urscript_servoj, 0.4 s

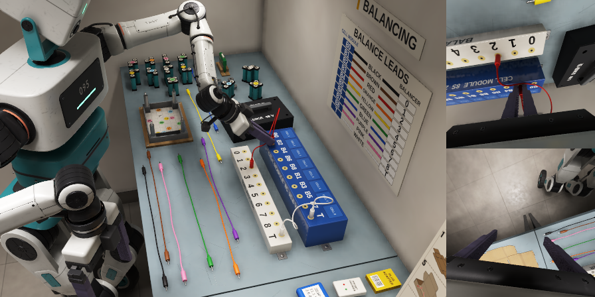R joints 118 83 -103 116 -83 98 -146, 379 -400 192, 9 0 -100, 0 100 0, 128. L joints 102 37 -119 108 46 -78 111, 591 255 105, 63 35 -69, -47 88 1, 11. Torso joints 356. Base. Camera 730 -879 982, -19 75 -63, 97 25 0
servoj([2.0669, 1.4490, -1.7960, 2.0289, -1.4503, 1.7091, -2.5556]) # right
rq_move(0) # right
servoj([1.7807, 0.6413, -2.0855, 1.8786, 0.7967, -1.3624, 1.9418]) # left
rq_move(234) # left
set_torso([0.356])
set_base([0.000, 0.000, 0.0000])

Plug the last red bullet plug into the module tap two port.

servoj([2.0676, 1.4482, -1.7956, 2.0281, -1.4496, 1.7099, -2.5557]) # right
servoj([1.7823, 0.6445, -2.0819, 1.8757, 0.8073, -1.3572, 1.9319]) # left
rq_move(206) # left
set_base([0.000, 0.000, 0.0001])
